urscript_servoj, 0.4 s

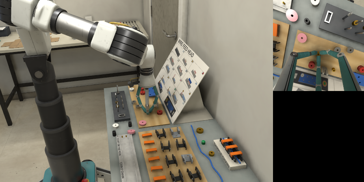R joints 74 32 -114 112 64 -67 9, 453 -69 20, 0 0 -100, 20 98 0, 8, tips 0 -11 199, 9 5 199, -9 6 199. Torso joints 484. Camera 279 -1098 715, 11 87 -49, 99 -15 -5
servoj([1.2926, 0.5629, -1.9840, 1.9488, 1.1099, -1.1651, 0.1637])
rq_move(243)
set_thumb([0.000, -0.011, 0.199])
set_index([0.009, 0.005, 0.199])
set_middle([-0.009, 0.006, 0.199])
set_torso([0.484])

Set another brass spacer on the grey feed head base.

servoj([1.3464, 0.4955, -1.9926, 2.0677, 1.1218, -1.2228, 0.0930])
rq_move(255)
set_thumb([0.000, -0.002, 0.195])
set_index([-0.003, -0.002, 0.194])
set_middle([0.003, -0.002, 0.194])
